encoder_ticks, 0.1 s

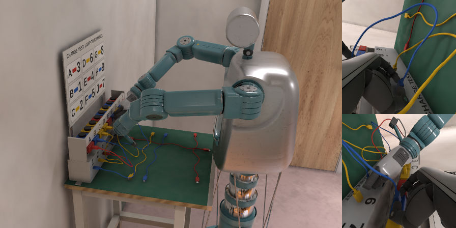R joints 101 29 -122 89 30 -6 20, 610 -55 145, 64 8 -76, 3 99 14, 4, tips 16 33 106, 18 59 109, 6 45 63. L joints 95 11 -133 69 48 5 10, 604 -2 50, 56 -9 -82, 5 100 -7, 3, tips 17 -34 107, 18 -59 108, 6 -45 63. Torso joints 318. Base. Camera 155 1277 847, 13 -89 -43, -98 -17 5
3198,2379,663,3058,2386,1982,2279,4,16,33,106,18,59,109,6,45,63,3125,2169,536,2830,2595,2106,2157,3,17,-34,107,18,-59,108,6,-45,63,318,0,0,2048

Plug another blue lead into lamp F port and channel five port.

3194,2386,670,3070,2381,1972,2277,8,16,30,107,18,62,109,6,45,63,3132,2159,519,2821,2599,2119,2169,0,16,-51,98,22,-42,97,6,-45,62,318,0,0,2048
